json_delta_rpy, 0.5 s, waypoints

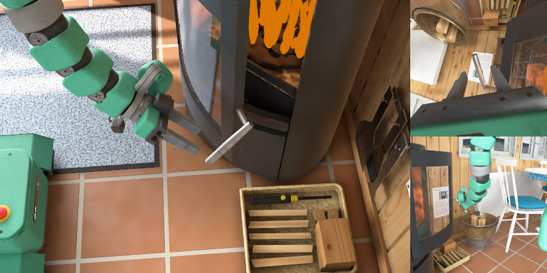R 698 -67 570, 77 -30 -56, 9 92 -38, 53. Camera 710 -599 1532, 1 49 -87, 100 -7 -2

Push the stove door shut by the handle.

{"arm": {"position": {"x": 40.8, "y": -21.9, "z": -40.4}, "rotation": {"roll": 0.2, "pitch": -1.4, "yaw": 1.5}, "grip": 0.44}}
